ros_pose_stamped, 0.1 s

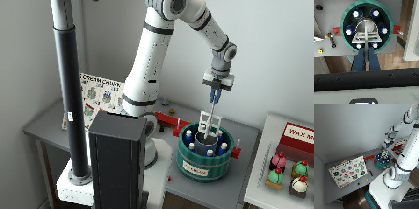R 344 -259 1105, 0 0 -100, -22 -98 0, 9. Base. Camera -750 -182 1852, 80 11 -59, 18 -98 6
pose: {position: {x: 0.3436, y: -0.2589, z: 1.1053}, orientation: {x: -0.994, y: 0.110, z: -0.001, w: 0.000}}
gripper: {position: 0.0091}
base: {forward: 0.0000, left: 0.0000, turn_left: 0.000}

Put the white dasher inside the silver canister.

pose: {position: {x: 0.3435, y: -0.2588, z: 1.1020}, orientation: {x: -0.994, y: 0.110, z: -0.001, w: 0.000}}
gripper: {position: 0.0002}
